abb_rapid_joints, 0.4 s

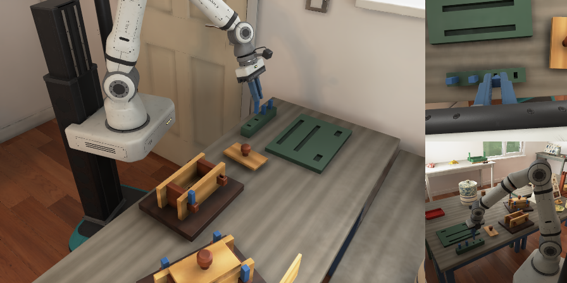R joints -24 11 122 -27 32 61, 512 143 133, 36 -10 -93, -28 -96 0, 13. Torso joints 409. Base. Camera 740 -938 723, -28 76 -58, 94 35 0
MoveAbsJ [-24.0,10.7,122.4,-26.7,32.5,61.2], vmax, fine, tool0;
g_MoveTo 12.8;
Set_torso [408.9];
Set_base [0.0,0.0,0.0];

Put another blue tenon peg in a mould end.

MoveAbsJ [-15.1,0.2,125.1,-18.8,37.2,44.8], vmax, fine, tool0;
g_MoveTo 0.0;
